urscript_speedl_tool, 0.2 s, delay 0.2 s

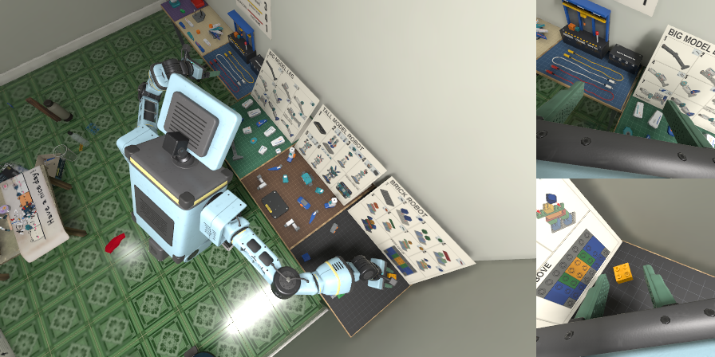R 478 1136 -40, 73 65 -20, -27 0 -96, 49. L -321 901 917, 53 58 62, 77 0 -64, 110. Base. Camera 1223, -3 94 35, 100 4 0

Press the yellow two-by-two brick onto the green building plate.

speedl(in_tool([-0.006, -0.006, 0.045, 0.04, 0.00, -0.03]), a=5) # right
rq_move(142) # right
speedl(in_tool([0.000, 0.000, 0.000, 0.00, 0.00, 0.00]), a=5) # left
rq_move(0) # left
set_base([0.000, 0.000, 0.00])
